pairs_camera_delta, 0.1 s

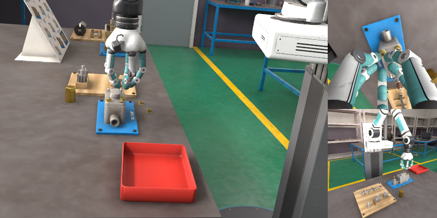R -110 -74 1059, -9 93 35, -46 -35 82, 21, tips 0 -19 147, 18 -6 146, 11 15 147, -11 15 146, -18 -6 146. Camera 441, 9 -93 -35

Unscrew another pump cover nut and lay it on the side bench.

position x=+1 y=-2 z=-1 rotation rx=-2.4 ry=+24.3 rz=+9.1 grip=+1 thumb thumb_x=+0 thumb_y=+1 thumb_z=+0 index index_x=+0 index_y=+0 index_z=+0 middle middle_x=+0 middle_y=+0 middle_z=+0 ring ring_x=+0 ring_y=+0 ring_z=+0 little little_x=+0 little_y=+0 little_z=+0
